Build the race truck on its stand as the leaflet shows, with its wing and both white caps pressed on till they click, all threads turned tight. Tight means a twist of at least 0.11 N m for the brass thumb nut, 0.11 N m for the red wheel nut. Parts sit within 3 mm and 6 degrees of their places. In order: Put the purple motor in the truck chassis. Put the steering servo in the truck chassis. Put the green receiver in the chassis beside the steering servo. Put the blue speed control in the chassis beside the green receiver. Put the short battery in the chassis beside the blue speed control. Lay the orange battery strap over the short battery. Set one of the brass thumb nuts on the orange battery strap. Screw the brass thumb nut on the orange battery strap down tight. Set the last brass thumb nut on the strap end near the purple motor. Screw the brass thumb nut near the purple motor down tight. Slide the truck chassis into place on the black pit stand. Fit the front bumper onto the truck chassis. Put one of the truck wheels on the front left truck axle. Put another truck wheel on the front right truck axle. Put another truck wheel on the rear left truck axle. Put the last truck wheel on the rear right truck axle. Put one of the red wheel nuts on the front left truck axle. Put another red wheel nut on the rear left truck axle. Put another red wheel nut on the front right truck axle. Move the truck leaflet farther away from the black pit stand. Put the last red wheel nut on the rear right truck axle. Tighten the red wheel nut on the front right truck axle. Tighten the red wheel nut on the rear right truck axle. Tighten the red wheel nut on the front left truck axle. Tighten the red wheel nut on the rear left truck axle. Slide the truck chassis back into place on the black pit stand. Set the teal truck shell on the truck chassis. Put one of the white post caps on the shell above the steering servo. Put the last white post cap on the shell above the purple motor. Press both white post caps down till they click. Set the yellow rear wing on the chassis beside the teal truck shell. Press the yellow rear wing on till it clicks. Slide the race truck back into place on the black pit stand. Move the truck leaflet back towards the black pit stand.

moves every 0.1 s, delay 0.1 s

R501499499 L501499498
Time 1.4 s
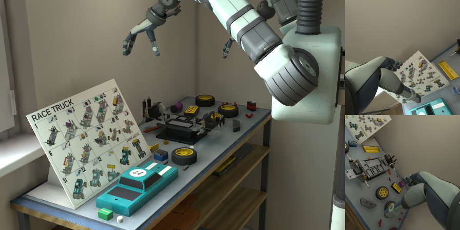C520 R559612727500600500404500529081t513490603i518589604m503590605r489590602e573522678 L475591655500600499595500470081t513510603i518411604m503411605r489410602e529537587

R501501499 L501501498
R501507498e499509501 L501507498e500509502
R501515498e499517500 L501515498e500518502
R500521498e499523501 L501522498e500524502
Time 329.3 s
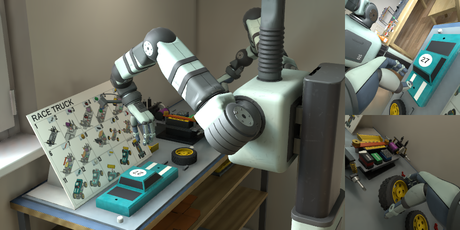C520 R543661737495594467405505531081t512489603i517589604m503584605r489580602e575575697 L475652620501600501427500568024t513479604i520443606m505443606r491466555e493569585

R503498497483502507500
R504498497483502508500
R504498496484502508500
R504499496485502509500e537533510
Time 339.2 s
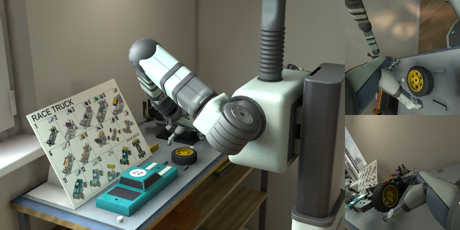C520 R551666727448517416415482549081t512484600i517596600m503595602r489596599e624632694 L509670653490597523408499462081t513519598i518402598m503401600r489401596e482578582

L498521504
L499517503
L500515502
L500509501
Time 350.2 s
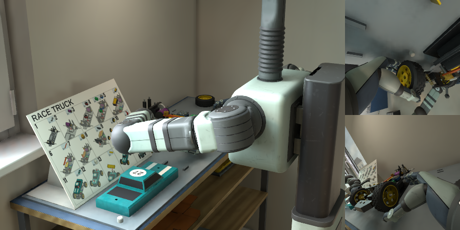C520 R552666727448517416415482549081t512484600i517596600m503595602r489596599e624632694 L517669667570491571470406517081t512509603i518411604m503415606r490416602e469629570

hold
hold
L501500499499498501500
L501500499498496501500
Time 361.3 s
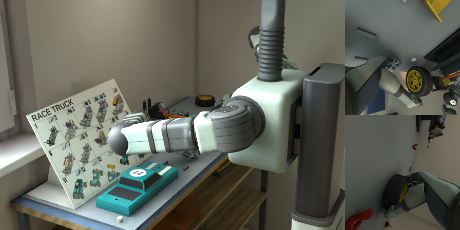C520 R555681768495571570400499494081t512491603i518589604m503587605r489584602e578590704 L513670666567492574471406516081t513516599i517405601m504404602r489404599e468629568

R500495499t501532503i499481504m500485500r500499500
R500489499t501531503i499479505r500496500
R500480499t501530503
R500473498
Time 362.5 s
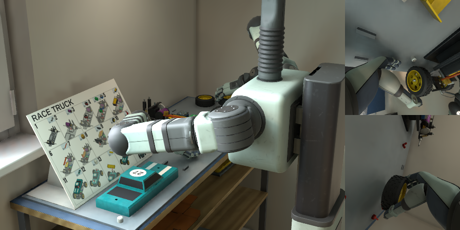C520 R556667768495571570400499494081t512488603i519589604m503584606r489580602e576580700 L512670666567493573472406517081t513516599i517405601m504404602r489404599e467628568

R510459493 L482478475501507510500
R514455490 L477472467502510513500
R518459488 L474470465501512515500
R523463486e510476484 L475472466501512516500e495461484
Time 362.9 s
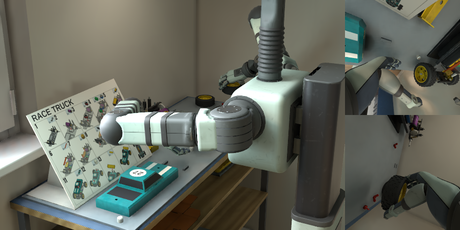C520 R561650765495571570400499494081t512488603i519589604m503584606r489580602e577569694 L503660653577504564491402517081t513516599i517405601m504404602r489404599e463614560

R521473489 L477475469501512516500
R512487493 L479478471502512516500
R503497498 L480482473502512516500
Rt501535504i497481504 L481485475501512516500
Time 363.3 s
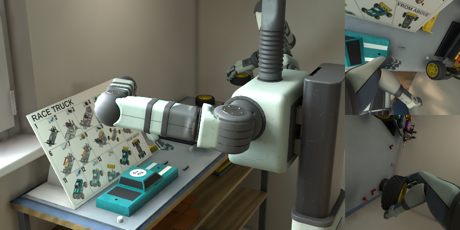C520 R566643762495571570400499494081t512488603i519589604m503584606r489580602e580564691 L494651641583522551517403515081t513516599i517405601m504404602r489404599e463599553

L483488477501512515500
L485490478501512516500
L486491479502512516500
L486491479502512516500
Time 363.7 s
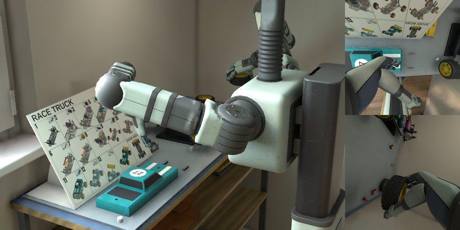C520 R566643763495571570400499494081t512488603i518589604m503584606r489580602e580564691 L488648632584540537540409508081t513516599i517405601m504404602r489404599e465587550

L486492479501512516500
L486492480501512516500
L487493480501512516500
L487493480502512516500e506487490
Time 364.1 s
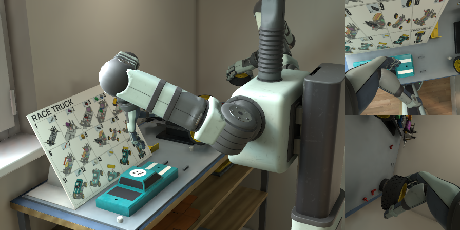C520 R566644763495571570400499494081t512488603i518589604m503584606r489580602e579564691 L481645623578559523561421498081t513516599i517405601m504404602r489404599e469578546

L488494480502512515500
L488494481502512516500
L488495481501512516500
L489495482501512516500
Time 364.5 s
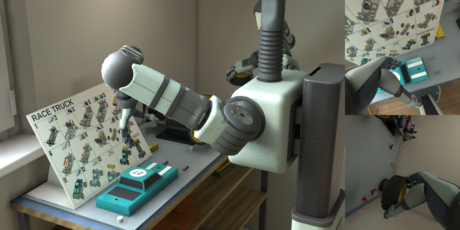C520 R566643763495571570400499494081t512488603i518589604m503584606r489580602e579565691 L476644615565575512576436484081t513516599i517405601m504404602r489404599e471574541

L489496482501512516500
L489496482502512516500
L489496481502512516500
L489495481502511516500
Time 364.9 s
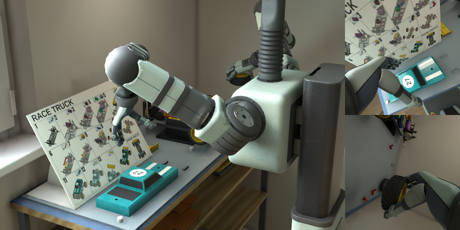C520 R566644763495571570400499494081t512488603i518589604m503584606r489580602e579565691 L471643609550586505583453471081t513516599i517405601m504404602r489404599e473571536

Ri496482504m503489500 L489495480501511516500
L487495477501512516500
L483494472501512516500e503506469
L479493467502512515500
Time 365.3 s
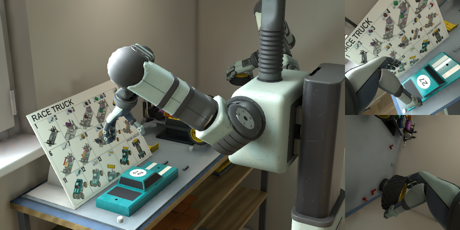C520 R566644763495571570400499494081t513489603i517589604m503584606r489580602e579565691 L465641600529596499586474456081t513516599i517405601m504404602r489404599e476569527

L475492462502511515500
L472491457501511515500
L474491459501510513500
L478492465501508511500
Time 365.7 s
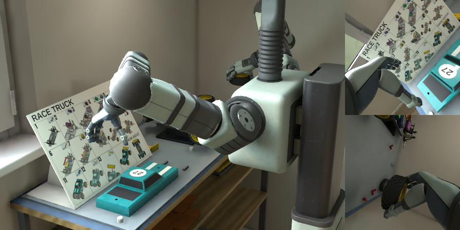C520 R566643763495571570400499494081t513489603i517589604m503584606r489580602e580565691 L452637582506600499580494440081t513516599i517405601m504404602r489404599e480578504

L485495476500505507500
L493497488
hold
hold
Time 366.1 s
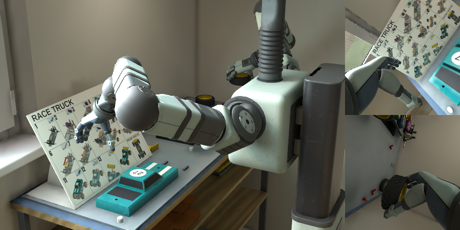C520 R566643763495571570400499494081t513489603i517589604m503584606r489580602e579565691 L448636576500600498578499437081t513516599i517405601m504404602r489404599e483582497

hold
hold
hold
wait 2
R501501499 L501501499
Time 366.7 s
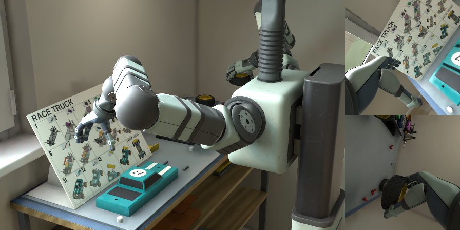C520 R566643763495571570400499494081t513489603i517589604m503584606r489580602e579565691 L448636576500600498578499437081t513516599i517405601m504404602r489404599e483582497

R501506498t499535504i498483504m502489500e498507500 L501507499e499510500
R501514498e498515499 L501515499e499519500
R500522499e499522500 L501523499e499524500
R500526500e500524502 L500526499e499524500
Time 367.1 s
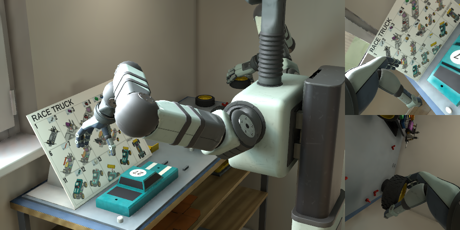C520 R566649762495571570400499494081t512489603i517589604m503585606r489580602e579570691 L448642576500600498578499437081t513516599i517405601m504404602r489404599e482588497

R501526499e500524502 L501526499e499524499
R501523499e499522501 L501523499e500522500
R500519499e499520499 L501520499e500521500
R500520499e499521499 L500520499e500521500
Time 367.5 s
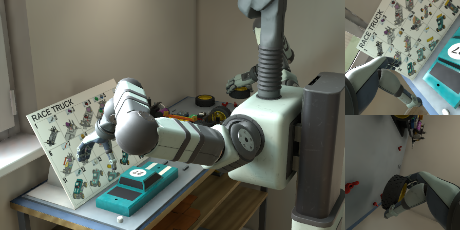C520 R566660763495571570400499494081t512489603i517589604m503585606r489580602e580580692 L448652576500600498578499437081t513516599i517405601m504404602r489404599e482598497

R500520499e499521499 L500521499e500522500
R501519499e498521499 L500520499e500521500
R501513499e498518497 L501514499e501519500
R501506499 L501506499
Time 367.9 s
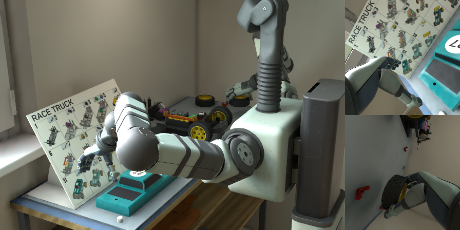C520 R566668763495571570400499494081t512489603i517589604m503585606r489580602e579589691 L448660576500600498578499437081t513516599i517405601m504404602r489404599e482607497

hold
hold
hold
hold
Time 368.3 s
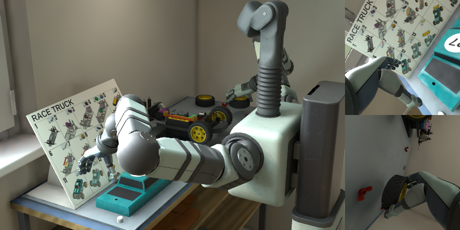C520 R566668763495571570400499494081t512489603i517589604m503585606r489580602e579589691 L448660576500600498578499437081t513516599i517405601m504404602r489404599e482607497

R491495498496500502500
R480491498492500505500
R470487498488500507500
R466486497484499509500
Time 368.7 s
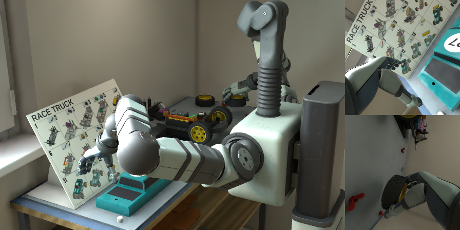C520 R559666762491577563400493495081t512489603i517589604m503585606r489580602e578588690 L448661576500600498578499437081t513516599i517405601m504404602r489404599e482607497

R466486498483499510500
R470489498483499510500
R473491499483499510500
R475493499483499510500
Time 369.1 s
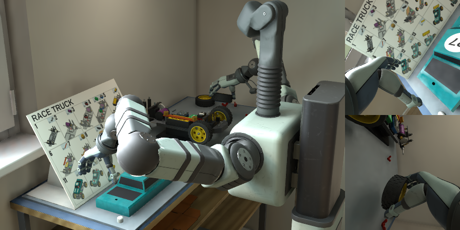C520 R545661760479589541403478497081t512489603i517589604m503585606r489580602e581590692 L448661576500600498578499437081t513516599i517405601m504404602r489404599e482607497

R477495499483500510500
R478496499483500510500
R479496499483499510500
R480496499484499511500
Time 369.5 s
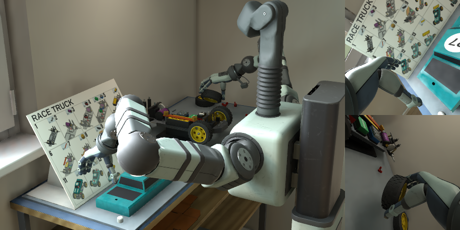C520 R535660760466592518406465503081t512489603i517589604m503585606r489580602e586597697 L448661576500600498578499437081t513516599i517405601m504404602r489404599e482607497

R480497499483499511500
R480498499483499510500
R481498499483499510500
R482498499484500510500
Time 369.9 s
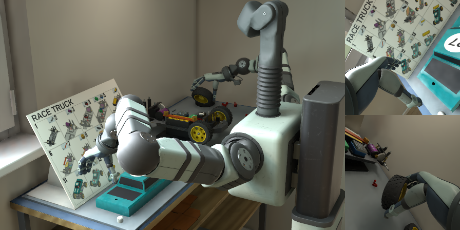C520 R527659759455589498411455511081t512489603i517589604m503585606r489580602e590607702 L448660576500600498578499437081t513516599i517405601m504404602r489404599e482607497

R483498499484500510500
R482498498485500509500
R482498499485500509500t501534504i498482504m502488500
R481497498486499509500
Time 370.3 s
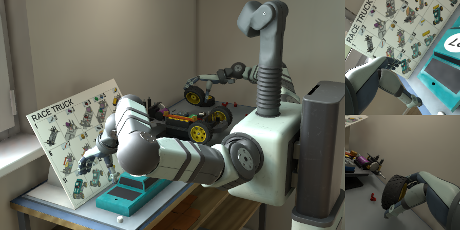C520 R520659758444580478417448522081t512489603i517589604m503585606r489580602e592622706 L448660576500600498578499437081t513516599i517405601m504404602r489404599e482607497

R480497498487499509500
R474495497487500509500
R469495497487500509500
R463498495487499509500
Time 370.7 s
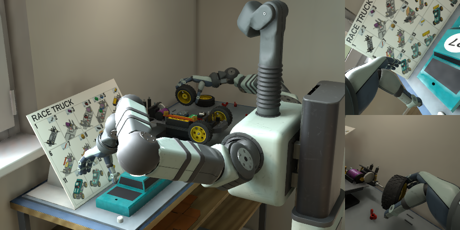C520 R510658758436567463423444532081t512489603i517589604m503585606r489580602e590634708 L448660576500600498578499437081t513516599i517405601m504404602r489404599e482607497

R459504494488499508500
R469513493492500505500
R484519493496500503500
R496519495
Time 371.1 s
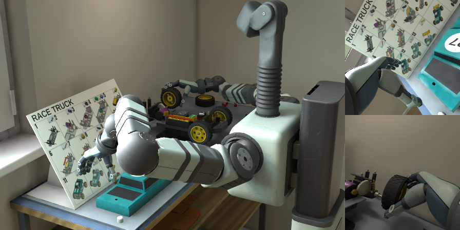C520 R496663755431555453428443540081t512489603i517589604m503585606r489580602e578646707 L448661576500600498578499437081t513516599i517405601m504404602r489404599e482607497

R499516495
R499509496
hold
hold
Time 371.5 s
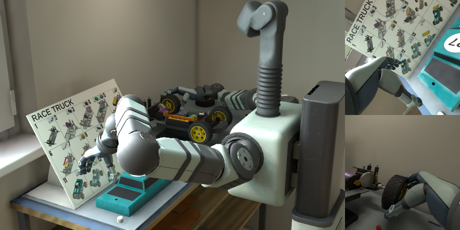C520 R495668754430554453429443540081t512489603i517589604m503585606r489580602e578649706 L448661576500600498578499437081t513516599i517405601m504404602r489404599e482607497

hold
R500497497502502499500
R501497496503503498500
R502497495
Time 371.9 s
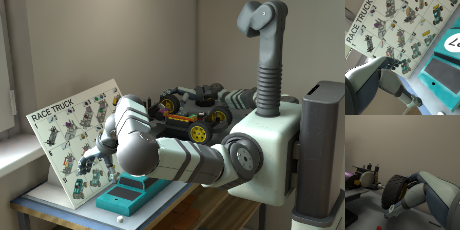C520 R495668754430556456429443541081t512489603i517589604m503585606r489580602e580646707 L448661576500600498578499437081t513516599i517405601m504404602r489404599e482607497

R500498493501501500500
R497499493
R497498493
hold
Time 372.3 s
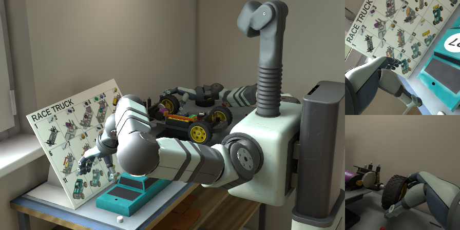C520 R494668752430556457429443541081t512489603i517589604m503585606r489580602e583643708 L448661576500600498578499437081t513516599i517405601m504404602r489404599e482607497

hold
hold
hold
hold
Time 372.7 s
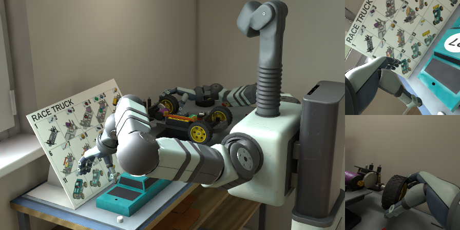C520 R494668752430556457429443541081t512489603i517589604m503585606r489580602e583642708 L448661576500600498578499437081t513516599i517405601m504404602r489404599e482607497

R498498494
R496499491500499500500
R496499489499499500500t502534504i498484504m502487500
R496499489
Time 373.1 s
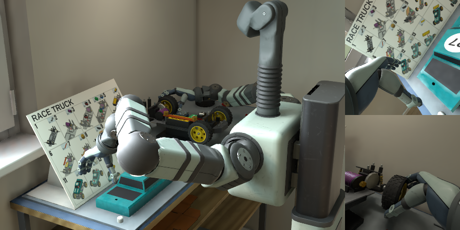C520 R493668749430556456429443541081t512489603i517589604m503585606r489580602e583641708 L448661576500600498578499437081t513516599i517405601m504404602r489404599e482607497

R496499489499499500500
R496498489i498483504r500496500
R497498492500499501500
hold
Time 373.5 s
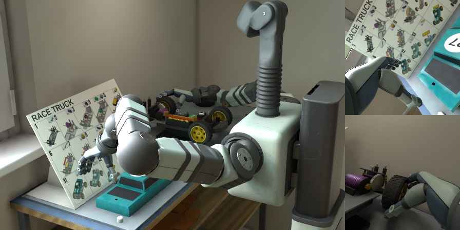C520 R491668746430555455428443541081t512489603i517589604m503585606r489578602e584639708 L448661576500600498578499437081t513516599i517405601m504404602r489404599e482607497

Rr500501500
hold
hold
Rt503533504r500498500
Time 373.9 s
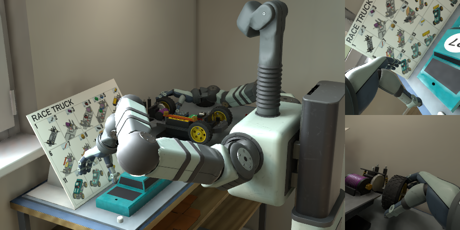C520 R491668746430555454429443540081t512489603i517590604m503585606r489579602e584639708 L448661576500600498578499437081t513516599i517405601m504404602r489404599e482607497

Rt503532504i498484504m502488500
R501499497t501515503i499492502m501494500r500499500
Rt499500500i500501500m500500501r500501500
R502499497t500499500m500501500
Rr500502500
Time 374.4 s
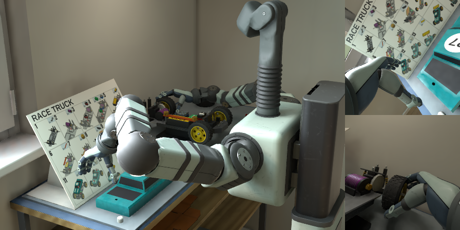C520 R491668746430555455429443540081t511488603i518591604m503586606r489579602e584639708 L448661576500600498578499437081t513516599i517405601m504404602r489404599e482607497

R503499498t501500500i500500499m501501500r500502500
R505497500t501499499i500501499m501501500r500503500
R510494503t501495497i500505497m501506498r500506500
R515490508t501496497i500506495m500509495r500508500
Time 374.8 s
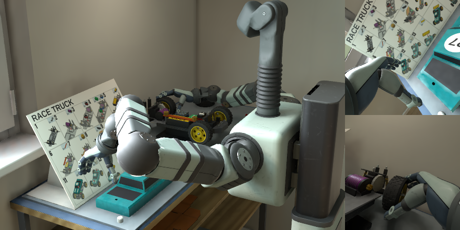C520 R492667746430555454429443540081t511486602i518591603m503588606r489582602e585639708 L448661576500600498578499437081t513516599i517405601m504404602r489404599e482607497

R519486511t501498499r501510498
R519484511i500502498m500503498r501509497
R514488508i500500501
R507493503
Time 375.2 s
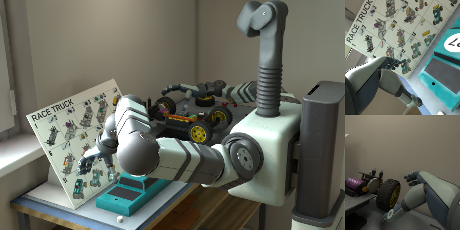C520 R499662751430555455429443540081t512483600i518597600m503596601r490594600e588638708 L448661576500600498578499437081t513516599i517405601m504404602r489404599e482607497

hold
Ri500499500
Ri500499500m500499501
R505500503499503500500t500497498i500503498m500503498r500504498
R512501510497507499500m500503498
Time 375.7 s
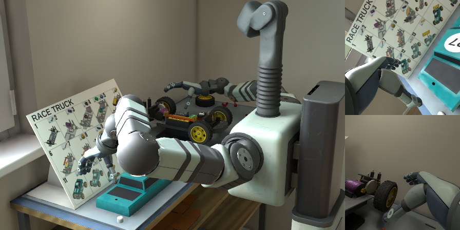C520 R500661752430555455429443541081t513483600i518595601m503596602r490596599e589638708 L448661576500600498578499437081t513516599i517405601m504404602r489404599e482607497

R520502518495511499500
R525502523494514499500
R526502525493517498500
R524501522493517498500
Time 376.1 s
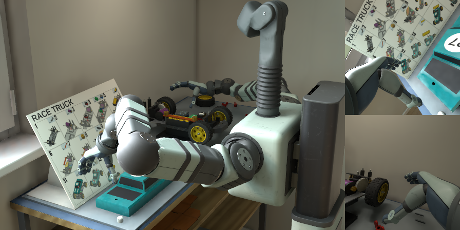C520 R508662760424553463436448556081t513481598i518598599m503599600r490599597e597635707 L448661576500600498578499437081t513516599i517405601m504404602r489404599e482607497

R521501519493517499500
R520501518493518499500
R518501516493518498500
R517501515493517498500
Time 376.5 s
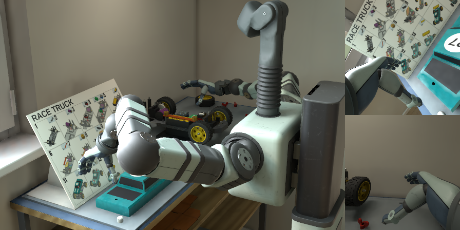C520 R517663770417552478452456576081t513481598i518598599m503599600r490599597e607633705 L448661576500600498578499437081t513516599i517405601m504404602r489404599e482607497

R517501514493517498500
R516501514493518498500
R515501513493517498500
R515501513493517498500
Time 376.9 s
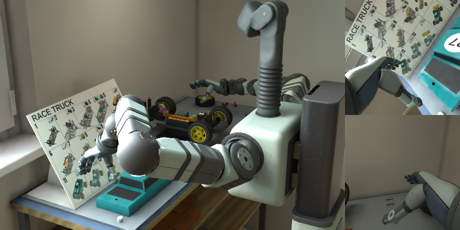C520 R523664777415552494472466590081t513481598i518598599m503599600r490599597e615636702 L448661576500600498578499437081t513516599i517405601m504404602r489404599e482607497

R515501513493517498500
R515501513493517498500
R516503514493517499500
R518504517493518499500
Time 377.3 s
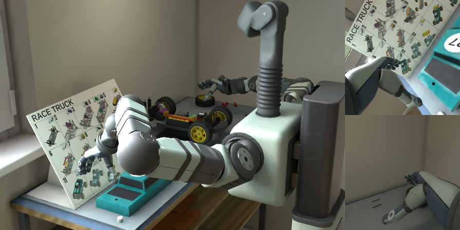C520 R529665784417555509494476597081t513481598i518598599m503599600r490599597e617639701 L448661576500600498578499437081t513516599i517405601m504404602r489404599e482607497

R521506521493517498500
R525509526493517498500
R526512526494515499500
R524511523496511499500
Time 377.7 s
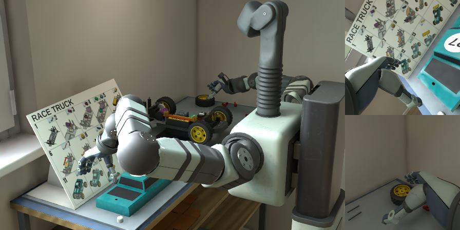C520 R539669794422558522518486597081t513481598i518598599m503599600r490599597e614634703 L448661576500600498578499437081t513516599i517405601m504404602r489404599e482607497

R516507515498507499500
R507502506
R502499500
hold
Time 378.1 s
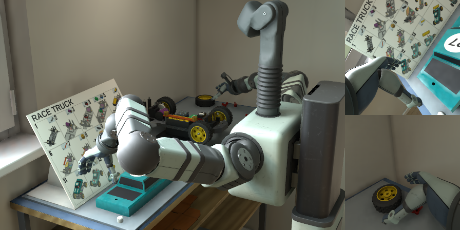C520 R544672800424559527526489596081t513481598i518598599m503599600r490599597e611632704 L448661576500600498578499437081t513516599i517405601m504404602r489404599e482607497

hold
hold
R492505503
R483512506
R480514506
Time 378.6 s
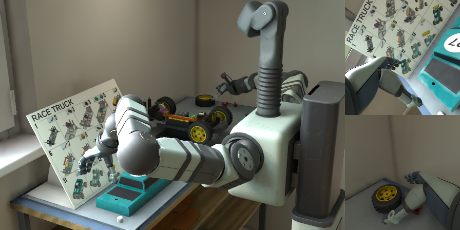C520 R542674801424559527526489596081t513481598i518598599m503599600r490599597e605630705 L448660576500600498578499437081t513516599i517405601m504404602r489404599e482607497

R483512504
R486510504
R489508503
R493504501
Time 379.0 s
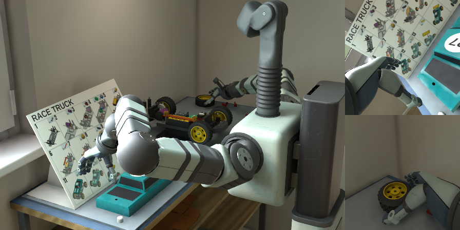C520 R535680803424559527526489596081t513481598i518598599m503599600r490599597e595631707 L448661576500600498578499437081t513516599i517405601m504404602r489404599e482607497

hold
hold
hold
hold
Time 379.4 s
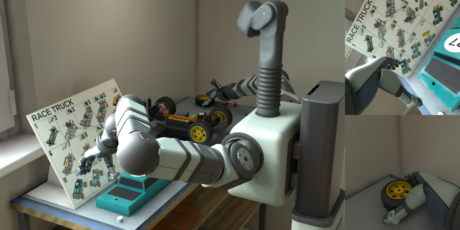C520 R533681804424559527526489596081t513481598i518598599m503599600r490599597e594631707 L448660576500600498578499437081t513516599i517405601m504404602r489404599e482607497

Rt500501501i500497502m500499501r500497502
Rt500504503i500494504m500495503r500493504
Ri500493504
Ri500492504m500495503r500493503
Rt500505502i500492503m500495503r500494501
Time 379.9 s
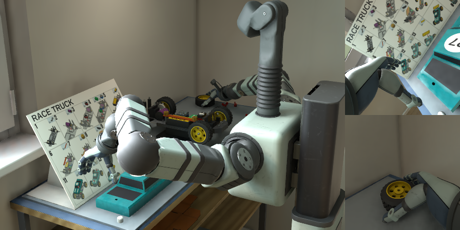C520 R533681804424559527526489596081t512484601i518592603m503594603r490593601e594631707 L448661576500600498578499437081t513516599i517405601m504404602r489404599e482607497

Rt500507503i500498501m500495502r500494501
Rt500503501m500495501r500495500
Rm500495501r500494500
Rm500494500r500495500
